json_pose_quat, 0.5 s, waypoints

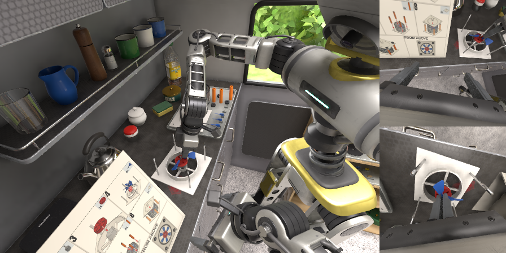R 408 -166 946, 25 -4 -97, 14 99 0, 3. L 390 106 1003, 44 -47 -77, -74 -67 0, 110. Base. Camera 441 306 1491, -10 -74 -66, -98 20 -8
{"right": {"position": [0.408, -0.166, 0.946], "rotation": [0.125, 0.071, 0.990, -0.010], "gripper": 0.003}, "left": {"position": [0.390, 0.106, 1.003], "rotation": [0.137, 0.860, -0.380, 0.313], "gripper": 0.110}, "base": [0.000, 0.000, 0.000]}

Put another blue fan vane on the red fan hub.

{"right": {"position": [0.408, -0.167, 0.932], "rotation": [0.125, 0.067, 0.990, -0.010], "gripper": 0.000}, "left": {"position": [0.389, 0.106, 1.002]}}
